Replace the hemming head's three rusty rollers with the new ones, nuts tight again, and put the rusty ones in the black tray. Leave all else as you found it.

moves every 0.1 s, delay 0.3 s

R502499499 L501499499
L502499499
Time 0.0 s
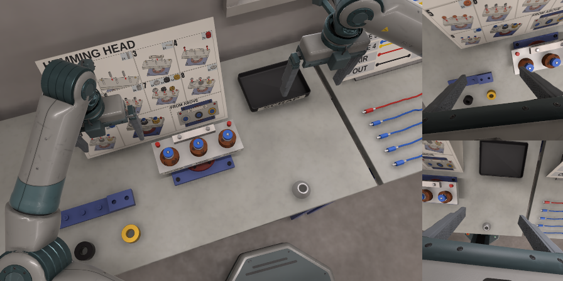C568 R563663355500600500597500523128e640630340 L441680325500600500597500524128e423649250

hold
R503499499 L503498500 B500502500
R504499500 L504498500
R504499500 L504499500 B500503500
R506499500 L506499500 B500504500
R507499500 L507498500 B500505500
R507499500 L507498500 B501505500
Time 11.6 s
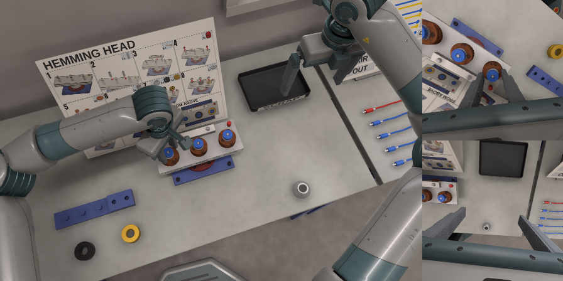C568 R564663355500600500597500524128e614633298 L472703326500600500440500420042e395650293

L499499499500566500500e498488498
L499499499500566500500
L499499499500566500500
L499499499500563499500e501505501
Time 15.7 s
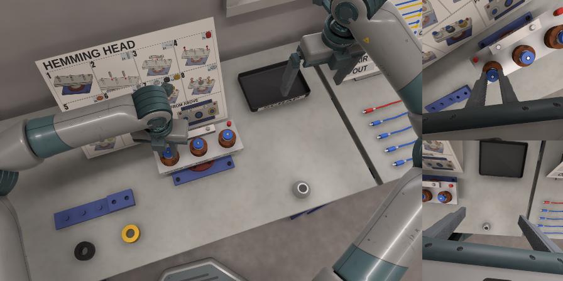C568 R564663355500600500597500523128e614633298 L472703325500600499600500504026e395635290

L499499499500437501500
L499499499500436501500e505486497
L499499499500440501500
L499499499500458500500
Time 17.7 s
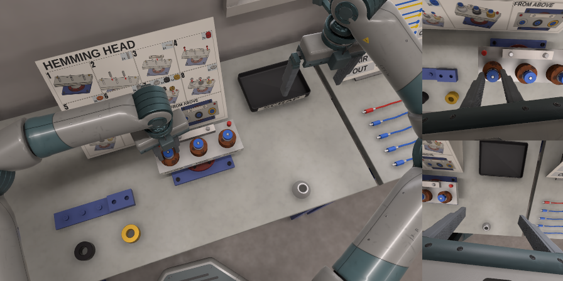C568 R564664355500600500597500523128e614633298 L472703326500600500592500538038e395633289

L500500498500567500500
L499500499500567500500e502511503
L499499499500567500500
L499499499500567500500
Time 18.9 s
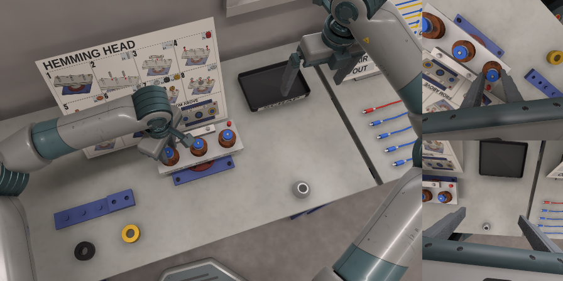C568 R564663355500600500597500524128e614633298 L472703325500600500448500415038e395645292

L499500498500568499500
L499499498500565500500
L499499498500550500500
L500499499500528500485
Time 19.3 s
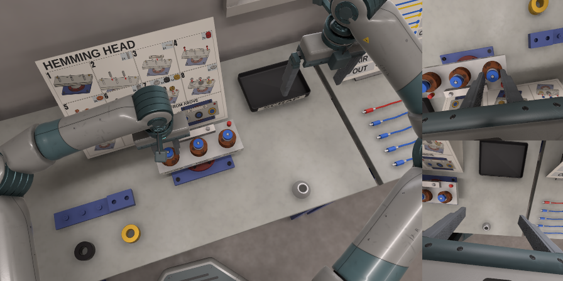C568 R564663355500600500597500524128e614633298 L472703326500600500402499481038e395648292

L500499499500493500500
L500499499500462500500
L499499499500442500494e499494499
L499499499501435500500
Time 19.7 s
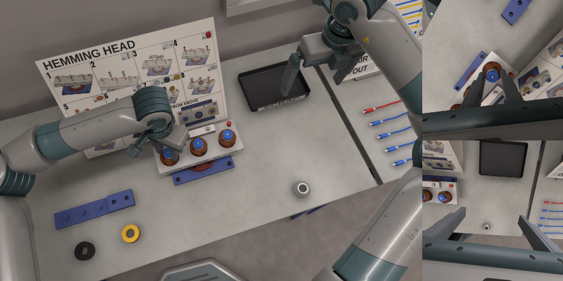C568 R564663355500600500597500524128e614633298 L472703325500600500410500544029e395649293

L499499499501434500500
L499499499501434500500
L499499499500434500500e501491499
L499499499500434500500
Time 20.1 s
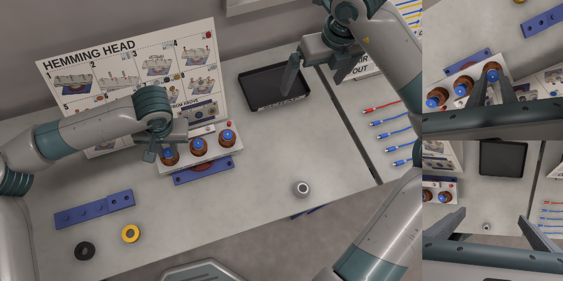C568 R564663355500600500597500524128e614633298 L472703325500600500402500478026e395647292

L499499499500434500500
L499499499500434501500
L499499499500434501500
L499499499500434501500e502491499
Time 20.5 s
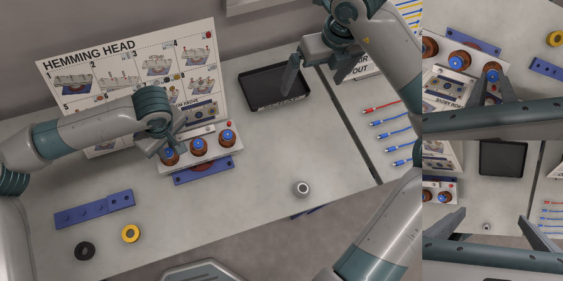C568 R564663355500600500597500523128e614633298 L472703325500600500441500420026e394645292

L499499499500434500500
L499499499500434500500
L499499499500434500500e502491499
L499499499500434501500
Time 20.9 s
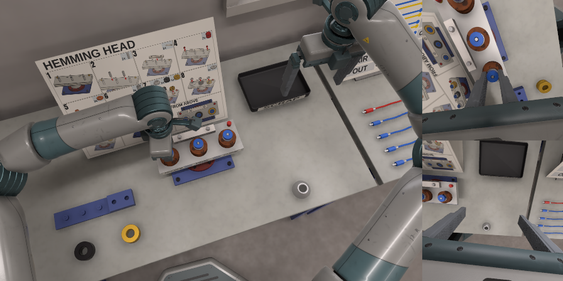C568 R564663355500600500597500524128e614633298 L472703325500600500518500402026e395642291

L499499499500434501500
L499499499500434501500e502489498
L499499499501434501500
L499499499501434501500
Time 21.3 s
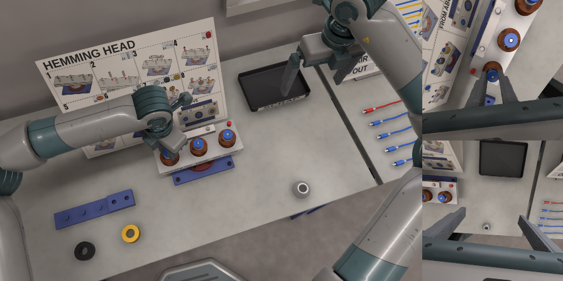C568 R564663355500600500597500524128e614633298 L472703325500600500584500446026e395639291

L499499499501434501500
L499499499500434500500e503486497
L499499499500434500500
L499499499500434500500
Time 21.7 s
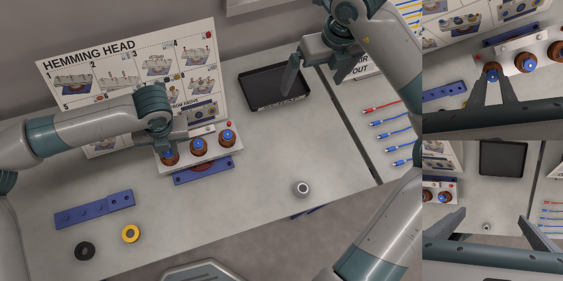C568 R564663355500600500597500524128e614633298 L472703325500600500597500524026e395635290

L499498499500434500500
L499498499500438501500
L499498499500457501500
hold
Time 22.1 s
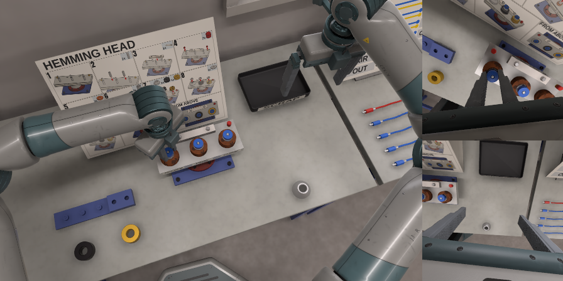C568 R564663355500600500597500523128e614633298 L472703325500600500549500587026e396629288

L499499499501494500500
hold
hold
L499499499500507500515e502500501
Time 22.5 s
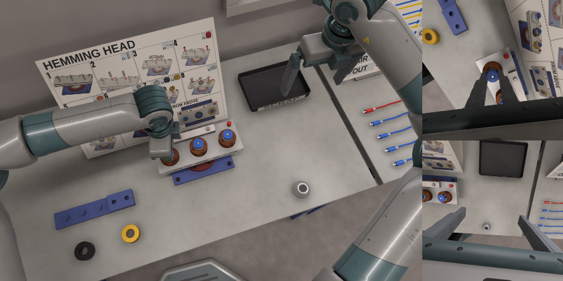C568 R564663355500600500597500523128e614633298 L472703325500600499493501600026e396626288

L499499499500517500512
L499499499500535500500
L499499499500550500500
L499499499500559500500
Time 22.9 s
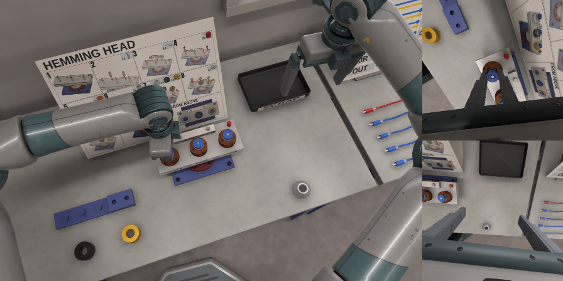C568 R564663355500600500597500524128e614633298 L472703325500600499494501600026e396626288

L499499498500562500500e499514504
L500499498500563499500
L500499498500563500500
L499500499500563500500e501514504
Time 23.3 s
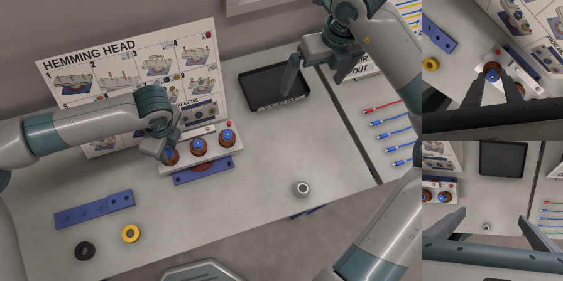C568 R564663355500600500597500524128e614633298 L472703326499600500546501589038e396630289

L499500499500563500500
L499500499500563500500
L499499499500562500500e501511503
L499499498500562500500
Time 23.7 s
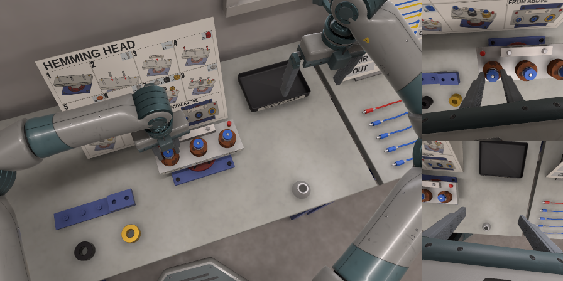C568 R564663355500600500597500523128e614633298 L472703325500600500595500531038e395634290

L499499499500563500500
L499499499500563500500
L500499499500563500500e503509503
L500500498500563500500
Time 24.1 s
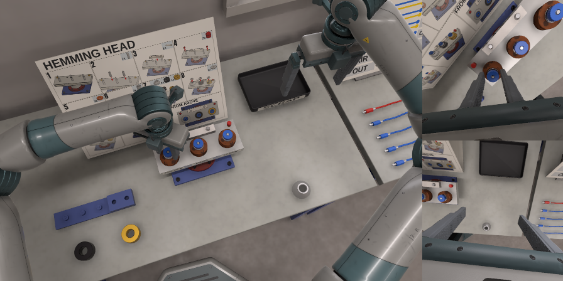C568 R564663355500600500597500524128e614633298 L472703325500600500585500447038e394639291

L500499498500563500500
L499499498500563500500
L499500499500563500500e502508502
L499500499500563500500
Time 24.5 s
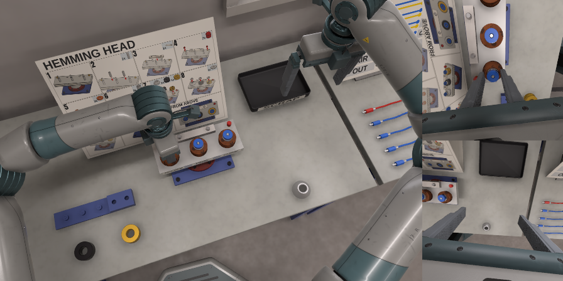C568 R564663355500600500597500524128e614633298 L472703326500600500532500405038e394642291

L499499499500562500500
L499499499500562500500
L499499499500563500500e503506502
L500499499500563499500
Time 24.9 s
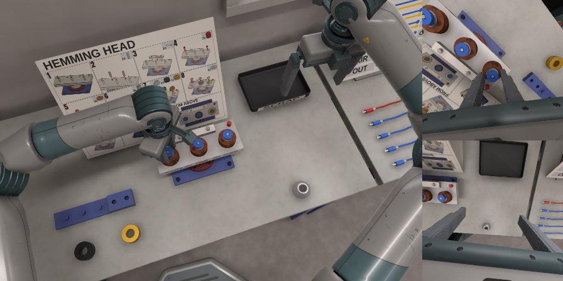C568 R564663355500600500597500523128e614633298 L472703326500600500456500410038e395645292

L500499498500563499500
L499500498500563500500
L499500498500560500500
L500499499500547500500
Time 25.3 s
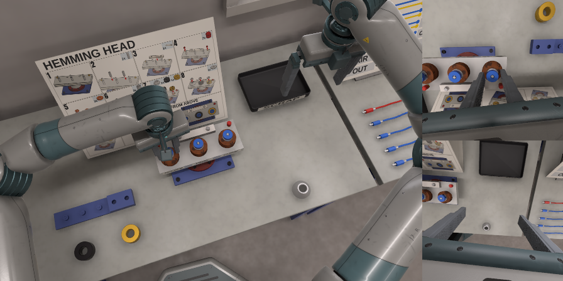C568 R564663355500600500597500524128e614633298 L472703326500600500403500476038e395648292

L500499499500527500484e500501500
L499499499500492500500
L499499498500461500500
L499499498500442500500
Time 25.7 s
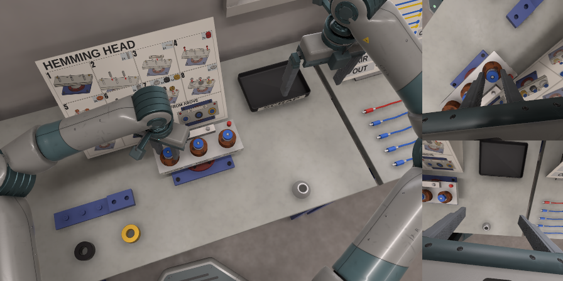C568 R564663355500600500597500524128e614633298 L472703325500600500407500537038e395650293

L499499498501436500500e500493499
L499499498501434500494
L499499498500434500500
L499499498500434500500
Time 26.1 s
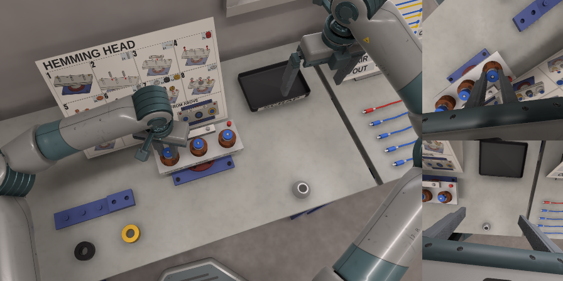C568 R564663355500600500597500523128e614633298 L472703326500600500400500508027e395649293

L499499498500434500500e500492499
L499499499500434500500
L499499499500434500500
L499499499500434500500
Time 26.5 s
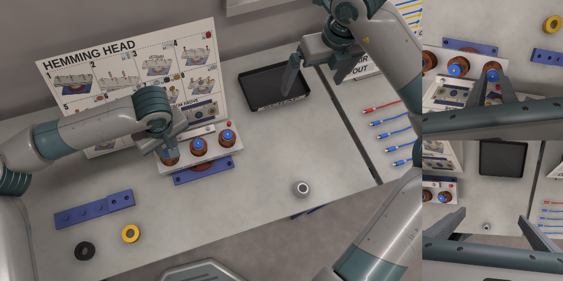C568 R564663355500600500597500524128e614633298 L472703326500600500426500433027e395646292

L499499499500434500500e502491499
L499499499500434501500
L499499499500434501500
L499499499500434501500
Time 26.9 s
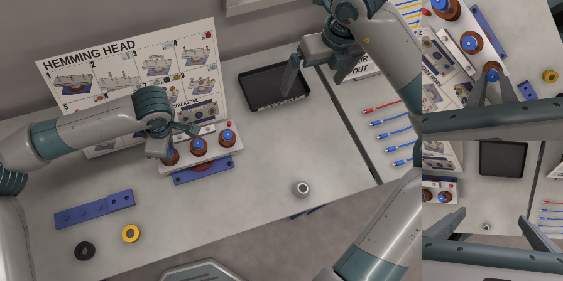C568 R564663355500600500597500524128e614633298 L472703325500600500498500400027e394644292

L499498499501434500500e502491499
L499498499501434500500
L499498499501434500500e502488498
L499498499500434501500
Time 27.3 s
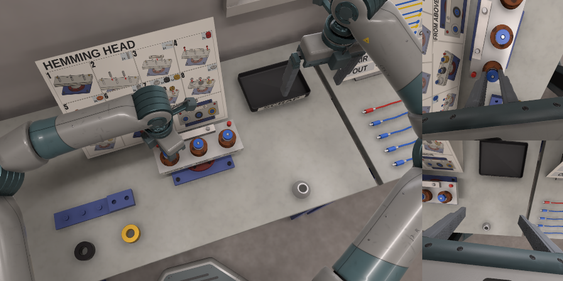C568 R564663355500600500597500523128e614633298 L472703325500600499571500430027e395640291

L499498499500434501500
L499498499501434501500e504487498
L499498499501434501500
L499498499501434500500
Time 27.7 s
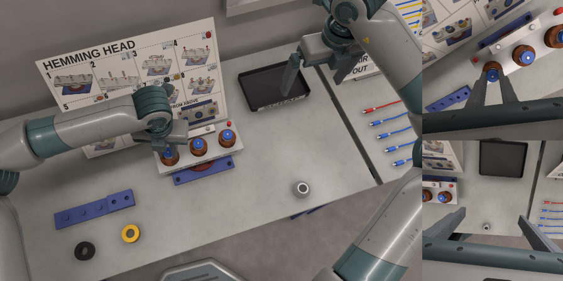C568 R564663355500600500597500524128e614633298 L472703325500600500600500504027e395636290

L499498499500434500500e504486497
L499498499500434500500
L499498499501438500500
L499498499501457501500
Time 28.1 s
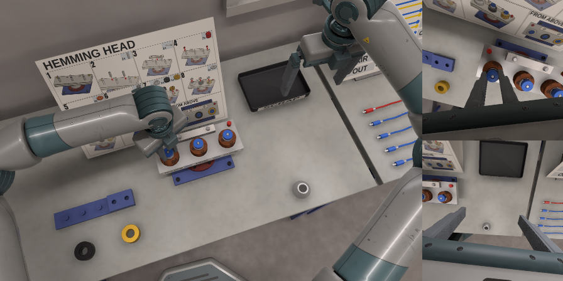C568 R564663355500600500597500524128e614633298 L472703325500600500557500582027e395630289

hold
L498498499500494500500
hold
hold
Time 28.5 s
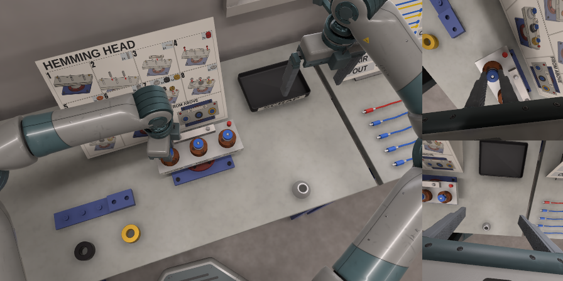C568 R564663355500600500597500523128e614633298 L472703325500600500498500600027e396627288

L499498499500508500515
L499498499500518500511
L499499499500535500500e501507503
L499500498500549500500
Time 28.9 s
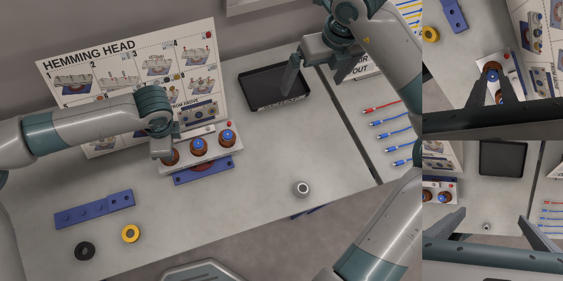C568 R564663355500600500597500523128e614633298 L472703325500600500492500600027e396627288

L499500498500559500500
L500500498500562500500
L500499499500563500500e500514504
L499500499500563500500
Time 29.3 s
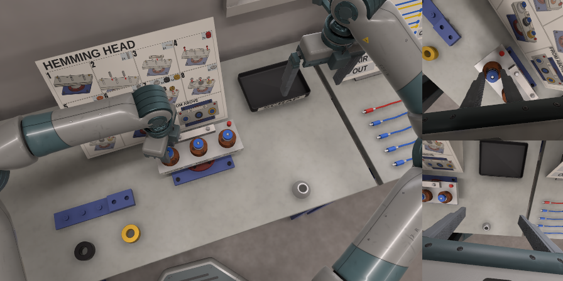C568 R564663355500600500597500524128e614633298 L472703326500600500528500596038e396628288

L499499499500563500500
L499500498500563500500
L499499499500563500500e500512503
L499499499500563500500
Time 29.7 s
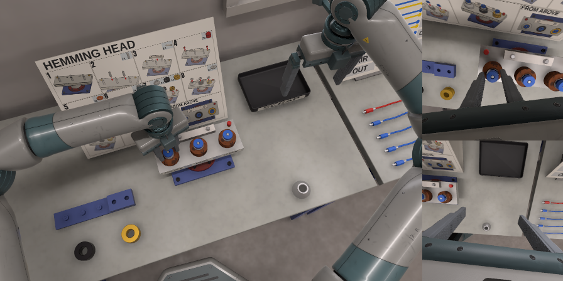C568 R564663355500600500597500524128e614633298 L472703326500600500587500549038e395633289

L500499499500562500500
L499500498500562500500e502510503
L499500498500563500500
L499499498500563500500
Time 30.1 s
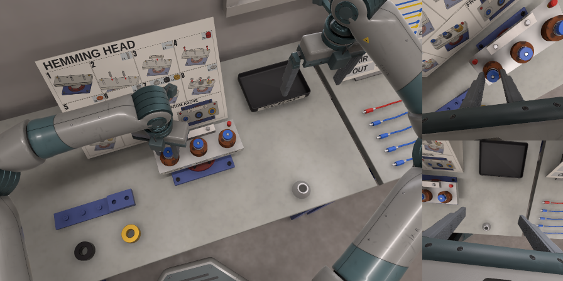C568 R564663355500600500597500524128e614633298 L472703326500600500596500473038e394638290

L499499499500563500500
L500499499500563500500e502509502
L500500499500563500500
L499499499500563500500
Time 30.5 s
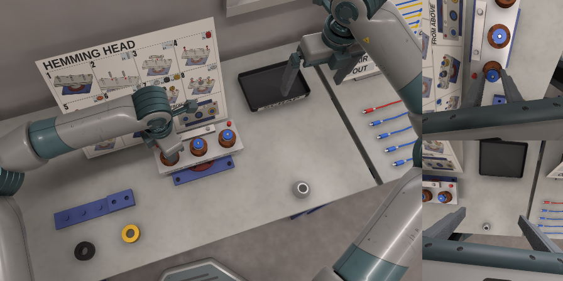C568 R564663355500600500597500524128e614633298 L472703325500600500550500413038e394641291

L499499499500563500500
L499499499500563500500e502507502
L499500498500563500500
L500499498500563500500
